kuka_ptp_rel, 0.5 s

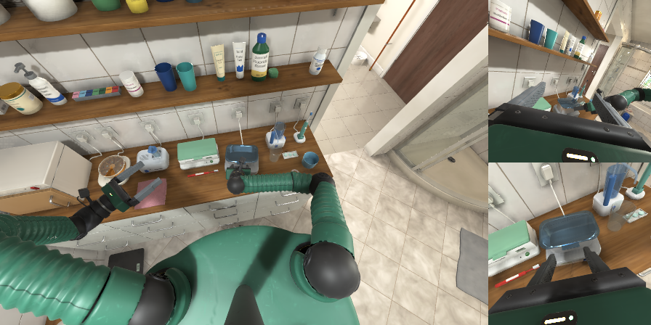R joints 35 118 73 113 15 -90 96, 546 -62 1003, 66 -14 -73, -21 -98 0, 65. L joints 62 52 11 117 72 81 22, 452 289 1241, 64 -76 -7, -75 -64 13, 110. Torso joints 888. Base. Camera 99 -9 1858, 48 -8 -87, -16 -99 0

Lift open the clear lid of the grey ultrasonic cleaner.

R: PTP_REL {A1 0.03, A2 0.14, A3 -0.28, A4 -2.27, A5 -0.21, A6 2.22, A7 -0.40}
L: PTP_REL {A1 -0.04, A2 0.03, A3 0.02, A4 -0.05, A5 0.03, A6 -0.03, A7 0.04}
